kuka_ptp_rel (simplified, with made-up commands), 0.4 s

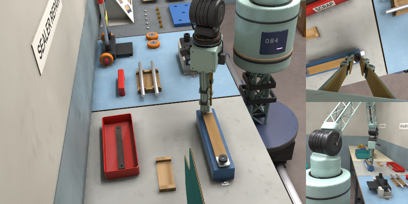R joints 36 42 112 0 26 -102, 611 -419 896, 0 0 -100, -91 41 0, 25. Torso joints 158. Camera 1639 -638 1684, -80 3 -59, 9 99 -8

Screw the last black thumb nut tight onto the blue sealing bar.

PTP_REL {A1 0.02, A2 0.05, A3 -0.09, A4 0.26, A5 0.12, A6 31.39}
GRIP(14.2)
